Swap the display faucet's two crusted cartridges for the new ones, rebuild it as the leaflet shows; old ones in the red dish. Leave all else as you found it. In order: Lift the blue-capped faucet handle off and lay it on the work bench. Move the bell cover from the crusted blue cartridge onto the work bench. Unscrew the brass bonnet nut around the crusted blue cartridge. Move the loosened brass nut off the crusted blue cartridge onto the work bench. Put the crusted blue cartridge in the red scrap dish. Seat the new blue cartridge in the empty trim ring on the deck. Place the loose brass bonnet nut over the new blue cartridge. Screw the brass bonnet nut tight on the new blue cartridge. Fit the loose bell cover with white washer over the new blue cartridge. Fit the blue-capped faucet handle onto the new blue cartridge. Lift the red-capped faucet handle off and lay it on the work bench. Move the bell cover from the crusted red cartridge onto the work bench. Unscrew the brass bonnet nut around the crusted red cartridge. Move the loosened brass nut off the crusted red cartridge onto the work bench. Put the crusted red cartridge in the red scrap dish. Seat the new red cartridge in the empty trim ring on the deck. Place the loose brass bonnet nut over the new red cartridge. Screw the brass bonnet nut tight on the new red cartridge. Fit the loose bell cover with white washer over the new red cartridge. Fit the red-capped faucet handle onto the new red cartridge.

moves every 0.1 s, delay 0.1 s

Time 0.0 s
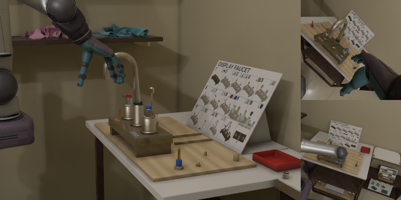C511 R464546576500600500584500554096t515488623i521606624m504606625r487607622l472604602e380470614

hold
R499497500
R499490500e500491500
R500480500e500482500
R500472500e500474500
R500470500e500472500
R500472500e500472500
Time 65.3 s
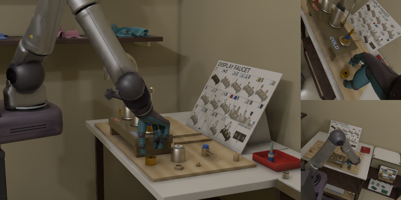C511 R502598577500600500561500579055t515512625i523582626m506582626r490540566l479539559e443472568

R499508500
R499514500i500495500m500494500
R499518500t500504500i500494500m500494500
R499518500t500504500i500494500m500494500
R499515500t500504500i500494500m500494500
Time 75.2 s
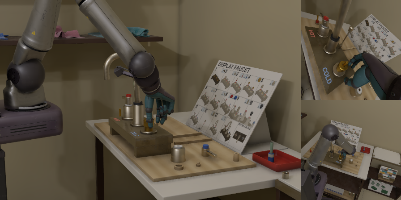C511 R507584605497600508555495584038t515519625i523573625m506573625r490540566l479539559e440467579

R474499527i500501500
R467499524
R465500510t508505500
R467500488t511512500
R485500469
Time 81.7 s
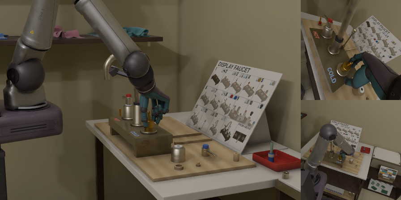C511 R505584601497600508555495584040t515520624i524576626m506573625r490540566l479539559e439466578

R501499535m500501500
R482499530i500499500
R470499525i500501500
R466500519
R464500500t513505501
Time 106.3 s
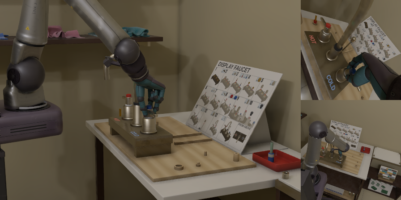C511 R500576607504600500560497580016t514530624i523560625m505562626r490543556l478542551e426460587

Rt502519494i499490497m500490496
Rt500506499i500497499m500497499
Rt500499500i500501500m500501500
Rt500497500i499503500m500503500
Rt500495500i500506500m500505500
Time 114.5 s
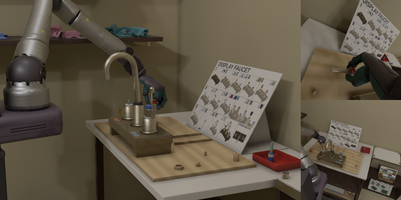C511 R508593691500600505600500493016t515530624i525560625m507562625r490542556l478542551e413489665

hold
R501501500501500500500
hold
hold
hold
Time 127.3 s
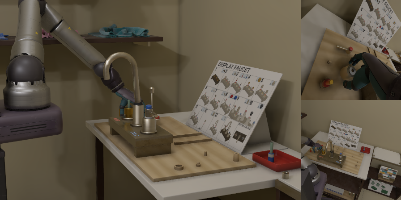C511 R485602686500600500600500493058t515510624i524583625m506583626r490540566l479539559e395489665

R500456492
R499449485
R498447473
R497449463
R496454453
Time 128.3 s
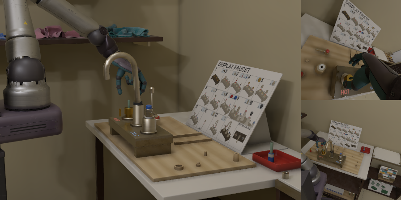C511 R483569659500600500600500493058t515510624i524583625m506583626r490540566l479539560e388466632

R499507485
R500504494
hold
hold
R500505499t500505500i499495500m500495500
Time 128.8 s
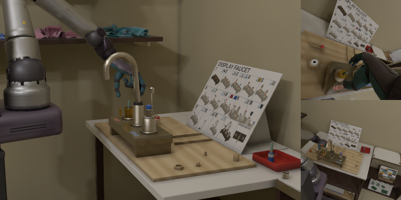C511 R482571654500600500600500493058t515510624i524583625m506583626r490540566l479539560e388465632

R500512498
R500523498t500505500i500495500m500495500
R500530497499500499500t500504500i500495500m500495500
R499528488495500498500t500504500m500496500
R498521479491500496500t500504500i500497500
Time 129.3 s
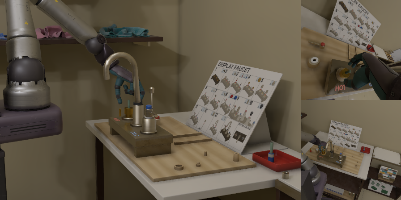C511 R482580653500600498600499493043t515517624i524575625m506575626r490540566l479539560e390469640

R497513475490500496500t500504499i500498499m500497499
R496508478491500496500t500502500i500499500m500499500
R488504487
R481502496m500501500
R485500512
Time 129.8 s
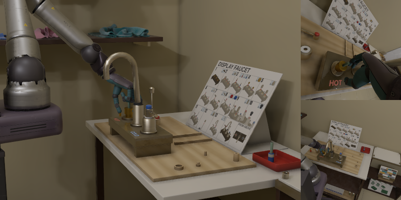C511 R479584646505599487600494493039t515520624i524574625m506574625r490540566l479539560e384474646

R495500526
R502499538
R506499545
R519500536500498500500
R532500519i501490499m501494499
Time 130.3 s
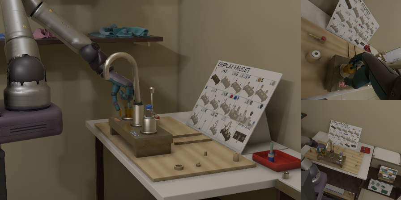C511 R480583659505599487600494493043t515520624i524575626m506580626r490540566l479539560e382479651

R530500493i500498500m501492499
R517499474m500498500
R504499463
R497499459i500501500m500501500
R480500463
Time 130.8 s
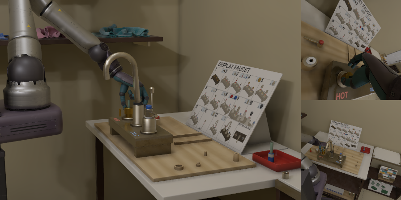C511 R486583652505599487600494494049t524509625i524573626m506573625r490540566l479539560e390476650

R466500476t489512499
R467500503
R482500523t500501500
R497500537
R505500543
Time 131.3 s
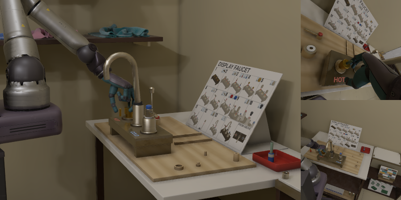C511 R478583651506599487600493493043t514520624i522583626m506574625r490540566l479539560e380477648

R519500535i501489499
R533501519i501489499
R530500494i500498500m501493499
R517500474i500501500m500498500
R504499462i500502500
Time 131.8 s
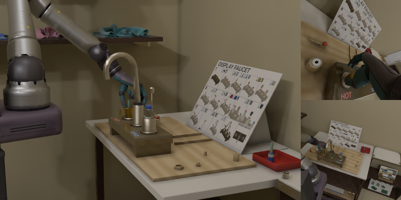C511 R487584658505599487600494494040t518518625i524573625m507573625r490540566l479539560e389478653

R497499458m500501500
R480500463t493504500
R466500477t492512499
R467500503t495506499
R482499523t497501499
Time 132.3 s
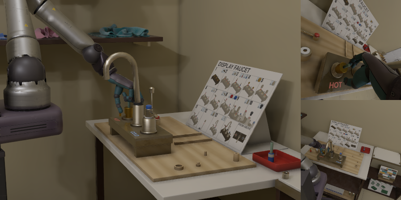C511 R479584647505599487600494494039t515520624i524574625m507574625r490540566l479539560e382475647

R497500536t499499500
R505500543
R520500535i501489499
R533500519t501500500i500489499m501493499
R530500494i500498500m500492499
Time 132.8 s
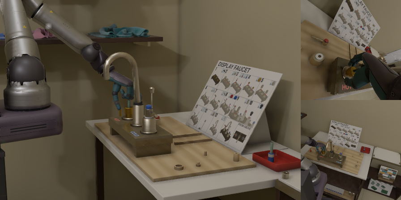C511 R485584660505599486600494494039t515519624i524572625m506574625r490540566l479539560e384479653

R517500474i500501500m500498500
R504499463
R497499459m500501500
R480500463t490505500
R465500476t489512500
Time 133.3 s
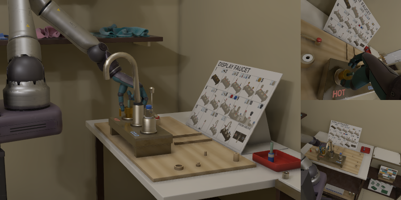C511 R485583648505599487600494494044t517515625i524573625m506574625r490540566l479539560e389475649

R467500502
R482500523t500501500
R498500537
R506500544
R520500536i502490500
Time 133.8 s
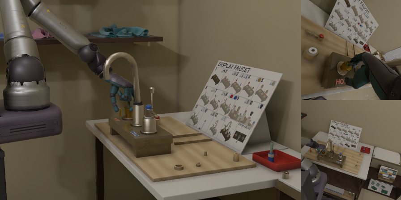C511 R479583655505599487600494493045t514520625i523581625m505580626r490540566l479539560e380479650

R532500519i501490500
R530500493i500498500m501493499
R517500474m500498500
R504499463i500502500m499500500
R500499459m500501500
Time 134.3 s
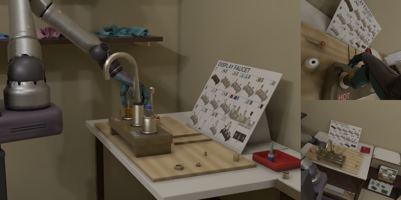C511 R487583656505599488600494494043t525515625i524573625m506573625r490540566l479539560e389477652

R501501466t493504500
R504501479t492512499
R502500493t495510499
Rt497503499
R499499499t499499500
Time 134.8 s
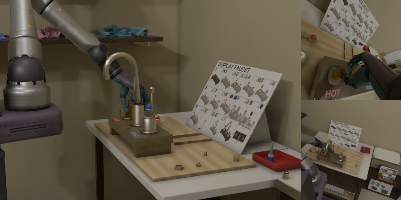C511 R487584647505599487600494494037t514522624i524574625m506574625r490540566l479539560e391475650

Rt501498500
R489500497
R468500495
R461500501
R474499515
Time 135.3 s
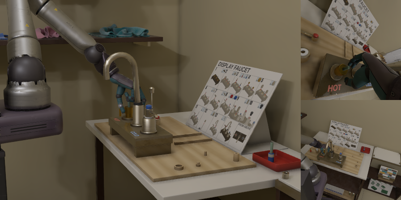C511 R480584647505599487600494494039t514520624i524574625m506574625r490540566l479539560e383475647

R492499530e488508505
R501500541
R512500542i501492499
R528500529i501487499
R533500507m501490498
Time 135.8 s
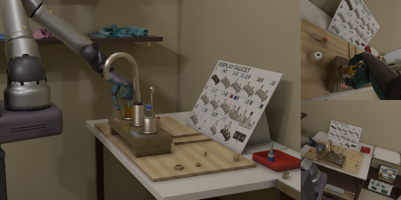C511 R481584660505599487600494494040t515520624i524573625m506577626r490540566l479539560e382479652

R524499483i500500501m500496499
R510499467i500502500m500499500
R502499459
R490500460i500501500m500501501
R470501467t489509500
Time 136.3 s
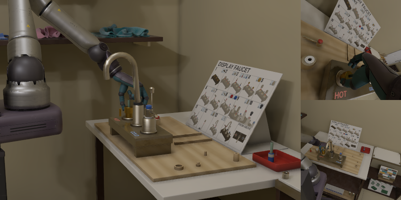C511 R486583650505599487600494494048t520511625i524574625m506574625r490540566l479539560e390475650

R464500490t492512499
R474500514t499503500
R491499531t501500500
R501500541
R512500541t501499500i501493499
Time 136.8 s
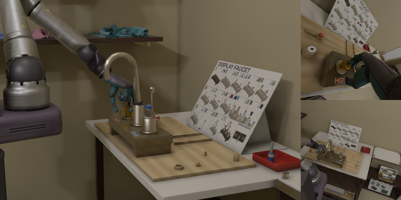C511 R478583653505599487600494493045t515520624i523584626m506577626r490540566l479539560e380478649

R528500528i501487499
R533500506m501491498
R524499483i500499500
R509499467i500502500m500499499
R501499460
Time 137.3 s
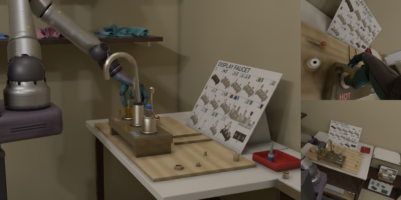C511 R487583656505599488600494494043t525515625i524573625m506573625r490540566l479539560e389478652

R489500460m500501500
R471501468t492508500
R465500491t495510499
R474500514t498503499
R491499531t499500500
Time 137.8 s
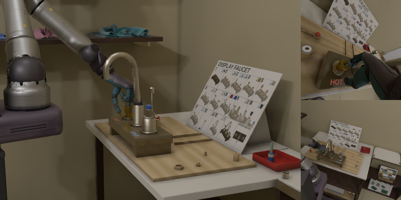C511 R478583649505599487600494493040t514521624i523578626m506574625r490540566l479539560e381476647

R501500540
R512500539i501491499
R527501526i500489499
R533500504t501500500m500491499
R524500482i500500501
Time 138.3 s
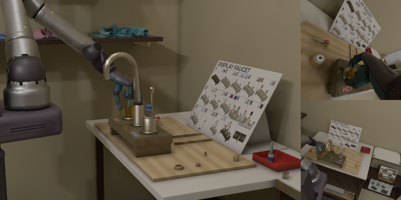C511 R484584660505599486600494494039t515520624i524572625m506575625r490540566l479539560e385480654

R510499468m500499500
R501499460i500502500
R489500460m500501500
R471501469t490511499
R464501491t496509499
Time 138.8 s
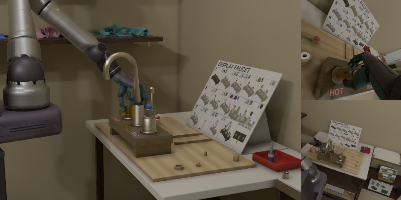C511 R484584647505599487600494494041t515518624i524574625m506574625r490540566l479539560e387475649

R474500514t499502500
R491499531t501499500
R501500540
R506500532504500502500i501491500
R511501506511499505500i500488499
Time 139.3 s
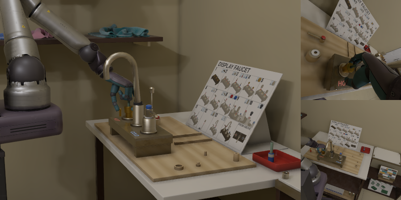C511 R479583657505599487600494493045t515520624i524577625m506583626r490540566l479539560e380479650

R514500486514500506500i500495500m501490499
R512499481i499500500m500490498
R507498489506500502500i500502500m500493498
Rm500499500
R500499499m500502501
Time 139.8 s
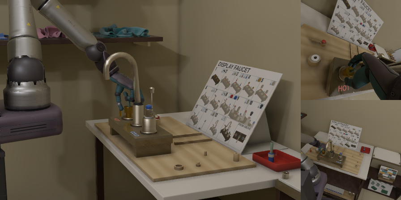C511 R482584654500600500600500493038t515520624i524574625m507571624r490540566l479539560e392470643

Rm500503501
R500500498
hold
Rt500505500i500496500m500495500
R500499499
Ri500496500m500495500
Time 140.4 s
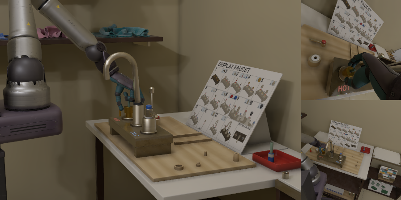C511 R482584654500600500600500493035t515522624i524572625m507571625r490540566l479539560e392470643

Rt500503500i500496500m500495500
Rt500498500i500496500m499500500
Ri500496500
Rt500503500i499500500m500497499
R500498498t501511498i499497499m500493498r500500498l500501498
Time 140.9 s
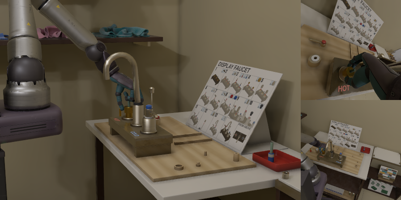C511 R482583654500600500600500493032t515522624i524567625m506569626r490540566l479539560e392470643

Rt501513498i499496499m500493498r500500497l501500497
R500497498t501513497i500494499m500493498l501500497
R500497499t501513497m500492498r500500497l501501497
R500497499t500514497i499493498m500491497r500500497l501500498
R500495499r500500497l500500498
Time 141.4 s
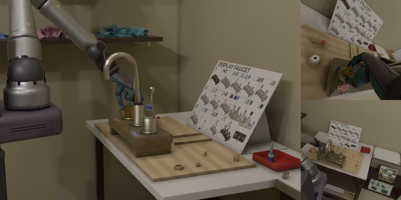C511 R483583654500600500600500493028t515525624i524567625m506568626r490540561l479540555e392470642

R499490499r500500497l500500498
R499484498
R500477498t501514497i499495499r500501497l500501498
R500472498t501515496i499494499
R500470499t501517496m499491497
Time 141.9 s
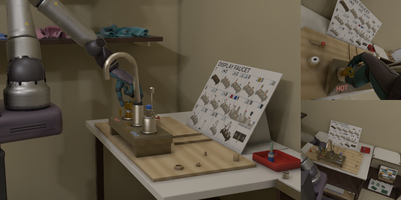C511 R482577654500600500600500493028t515524624i523567625m506567625r491541558l479540552e388468637

R497472503t502519495i499492498m499490497r499501499l500501499
R492476509t502520494i499491497m500489496
R484487519m500489496r499501499
R475502529r500502499
R469518536
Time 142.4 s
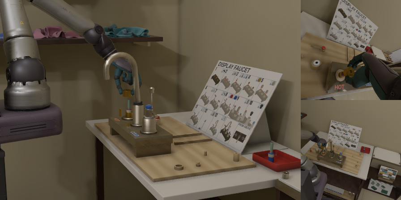C511 R479568658500600500600500493027t515525624i524566625m506567626r490542556l478541551e381468633

R467531537
R470540535
R474548530
R479553524
R484557518
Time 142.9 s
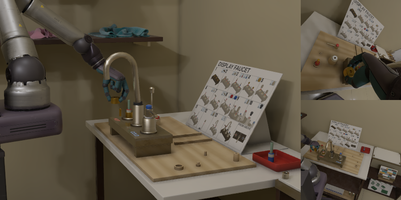C511 R467583673500600500600500493027t515525624i524566625m506567626r490543556l478541551e373479647

R489555512
R493548506
R496537502
R498525500
R500515499
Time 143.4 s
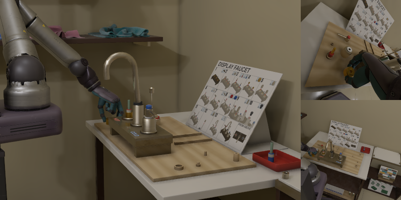C511 R463604678500600500600500493027t515525624i524566625m506567626r490543556l478541551e374490660

Rt500519495i499492498
Rt500517495i499493498m500490496
Rt500519495i499492498m500489496
hold
Rt501520495
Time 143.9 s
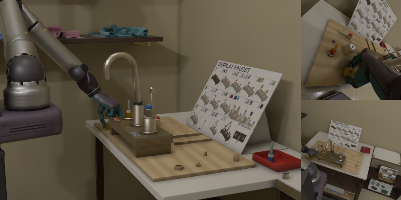C511 R463606678500600500600500493027t515525624i524566625m506567625r490543556l478541551e375491661

Rt501515497i499494499m499491497
Rt500505499i500498500m500497499
Rt500499500i500501500m500501500
Rt500497500i500503500m500503500
Rt500496500i500505500m500505500
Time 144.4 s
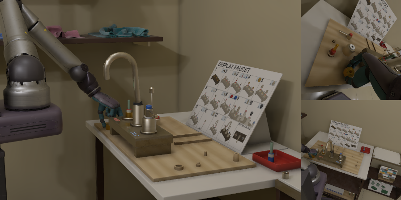C511 R463606678500600500600500493030t514523624i524567625m506569626r490543556l478541551e375491661

Rt500492500i500509500m500510500r500498504l500499502
Rt501494500m500507500l500498505
Rt501497500i500505500r500498507l500499504
Rr500500504
Rr500500504l500500502
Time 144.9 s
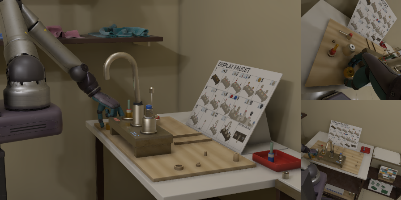C511 R463606678500600500600500493046t515516624i524577625m506578626r490541562l478540556e375491661

hold
Rr500500502
R500498499r500500502l501500502
R500490499
R500478499r500499501
R501461497l500499501
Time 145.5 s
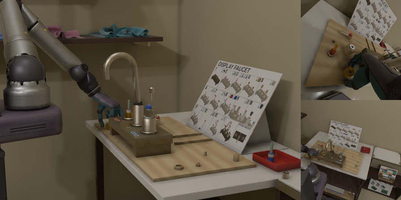C511 R463604678500600500600500493047t515516624i524577625m506578626r490541566l479540559e375490659

R504447493
R510439487
R516438479e505463456
R524443470e513464457
R530451462
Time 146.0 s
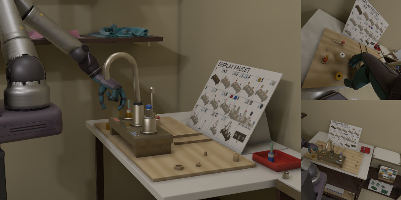C511 R468580672500600500600500494047t515516624i524577625m506578626r490540566l478539559e375476643

R536463455
R537475453
R532490460
R523500471
R512504484
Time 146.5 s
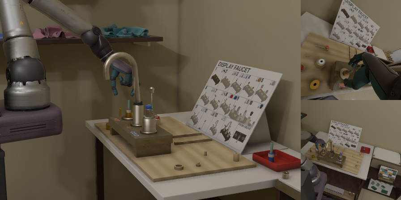C511 R481570655500600500600500493047t515516624i524577625m506578626r490540566l478539559e385466633

R505503493
hold
hold
hold
R500509499t500505500i500495500m500494500
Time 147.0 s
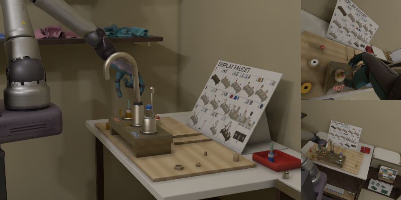C511 R482571654500600500600500493047t515516624i524577625m506578626r490540566l478539559e387466633

R500518499
R500528499t500505500i500495500m500494500
R500532499t500504500i500495500m500494500
R500529499t500504500i500495500m500494500
R500521498t500504500i500495500m500494500
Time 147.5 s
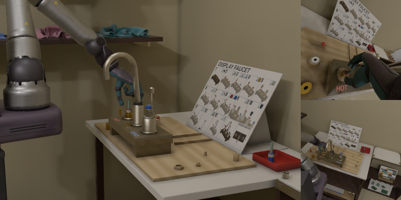C511 R482582654500600500600500493029t515523624i524568625m506567626r490540566l478539559e391470641

R500512498t500504500i500495500m500494500
Rt500505500i500495500m500494500
Rt500505500i500495500m500494500
Rt499505500i500495500m500499500
Rt499505500i500495500m500499499
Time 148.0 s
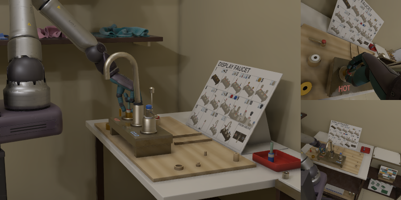C511 R482584654500600500600500493017t515530625i524561625m506562626r490540566l478539559e393471643

Rt500505500i500495500
Rt500505500i500494500
Rt501503499i499498499m500496499
Rt501507498i499497498m500494498r500501498l501501499
Rt501508497i499496498r500500497l501500497
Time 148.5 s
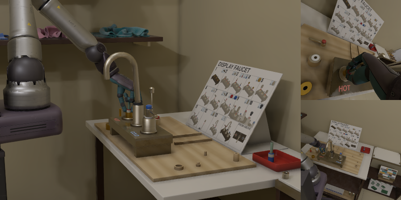C511 R482584654500600500600500493012t515533625i524559626m506562626r490540566l479539559e393471643

Rt501508497i499495498m500493497r500500497l501500497
R499498499t501509497r500500497l501500497
R500494499i498495498r500500497
R500488499t502510497i498494498m499492496r500500497l500500498
R500481499r500500497l500500498
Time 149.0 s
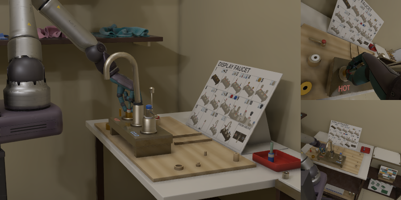C511 R482583654500600500600500493010t515534624i523558625m506560625r490540561l479539555e392470642

R501478499m500495498l500500498
R509474502t501510497r500501497l500501498
R520472506
R537474512
R551478515r499501499l500501499
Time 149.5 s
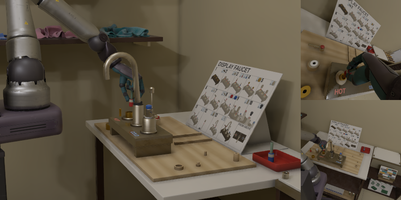C511 R488573656500600500600500493010t515534624i523558625m506560625r491541557l479540552e392467637

R561484517
R566488517
R567491514500500500500r500501499l500501499
R567493510
R567494501
